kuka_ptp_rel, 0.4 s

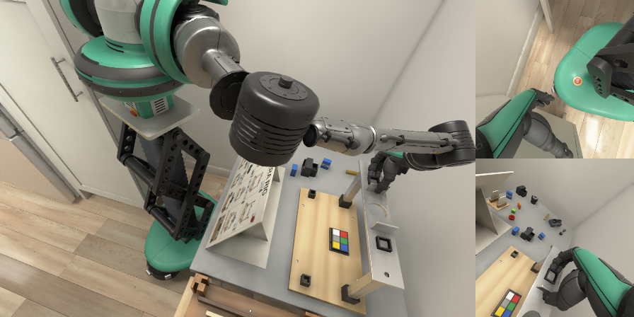R joints 93 119 -105 82 120 -64 -70, 204 -661 1046, -9 -4 -100, 92 39 -10, 43, tips 15 16 125, 24 73 125, 7 74 125, -10 43 56, -22 42 51. L joints -1 8 -4 22 31 -27 -37, 70 270 516, -64 5 -76, -74 23 64, 96, tips 15 12 123, 21 -106 124, 4 -106 125, -13 -107 122, -28 -104 102. Torso joints 410. Base. Camera -311 -604 1484, 54 44 -72, 65 -76 3

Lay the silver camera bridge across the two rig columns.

R: PTP_REL {A1 -0.83, A2 -0.93, A3 -1.14, A4 0.81, A5 -1.35, A6 2.29, A7 1.71}
R: GRIP(27.6)
L: PTP_REL {A1 -0.17, A2 0.01, A3 -0.03, A4 0.30, A5 -0.13, A6 -0.08, A7 0.19}
